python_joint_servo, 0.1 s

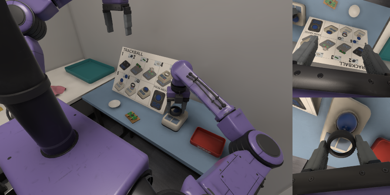R joints 82 28 110 96 -46 -135 -94, 495 -71 892, 1 0 -100, 51 -86 1, 58. L joints 158 22 46 63 26 -147 86, 467 213 1222, 0 0 -100, 0 100 0, 94. Torso joints 617. Base. Camera 15 -242 1348, 65 46 -61, 57 -82 -2
right.servo_j([1.439, 0.481, 1.912, 1.681, -0.795, -2.355, -1.633])
right.gripper.move(0.058)
left.servo_j([2.761, 0.386, 0.798, 1.107, 0.448, -2.559, 1.508])
left.gripper.move(0.094)
torso.move(0.617)
base.move(0.000, 0.000, 0.000)

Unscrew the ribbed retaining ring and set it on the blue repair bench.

right.servo_j([1.438, 0.580, 1.844, 1.923, -0.796, -2.259, -1.367])
right.gripper.move(0.049)
left.servo_j([2.760, 0.389, 0.800, 1.111, 0.441, -2.554, 1.506])
torso.move(0.618)
